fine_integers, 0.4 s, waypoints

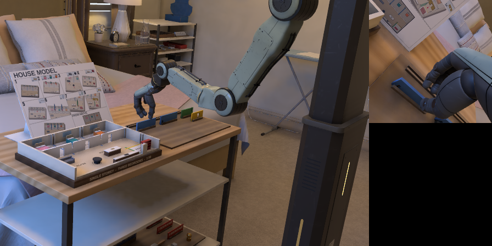R 730 -113 78, 1 -26 -96, 100 3 0, 20, tips 19 37 149, 31 76 150, 8 76 150, -13 49 80. Base. Camera -541 1330 658, 57 -77 -30, -78 -61 10
73026,-11347,7752,20409,21101,-2730,1992,1948,3670,14888,3103,7583,15019,831,7562,14959,-1336,4852,7958,0,0,0

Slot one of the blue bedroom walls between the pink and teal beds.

73000,-11366,4409,20408,21093,-2722,2001,1961,3657,14889,3101,7587,15018,829,7566,14956,-1333,4868,7884,20,0,1
